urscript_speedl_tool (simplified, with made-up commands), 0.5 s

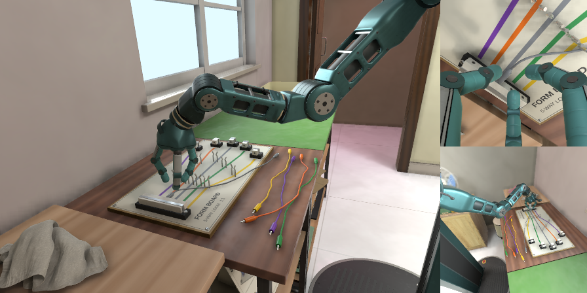R -136 327 620, -15 99 0, 94 14 -31, 34, tips 0 -26 152, 22 13 152, -22 13 152. Base. Camera 400, -2 37 93, 100 7 0

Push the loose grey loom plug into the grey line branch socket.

speedl(in_tool([0.179, 0.112, -0.041, -0.06, 0.04, 0.21]), a=5)
rq_move(195)
set_thumb([0.000, 0.002, -0.002])
set_index([-0.003, -0.001, 0.000])
set_middle([0.001, -0.002, -0.002])
set_base([0.000, 0.000, 0.000])
